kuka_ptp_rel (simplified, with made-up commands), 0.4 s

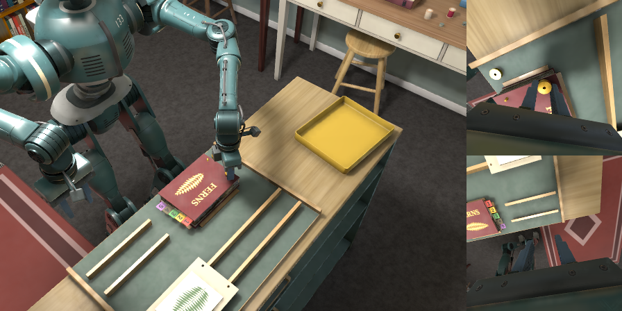R joints -32 131 29 89 -55 82 -163, 465 -378 267, 0 1 -100, 1 -100 -1, 42. L joints 91 6 -104 57 99 -79 105, 564 27 74, 0 0 -100, 81 -58 0, 25. Torso joints 409. Base. Camera 1084 -568 1085, -42 49 -76, 76 64 0

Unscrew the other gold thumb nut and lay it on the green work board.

R: PTP_REL {A1 -0.08, A2 0.03, A3 0.04, A4 -0.05, A5 0.00, A6 0.00, A7 0.00}
L: PTP_REL {A1 0.64, A2 -0.88, A3 -1.58, A4 -1.24, A5 1.60, A6 0.25, A7 46.61}
L: GRIP(0.0)
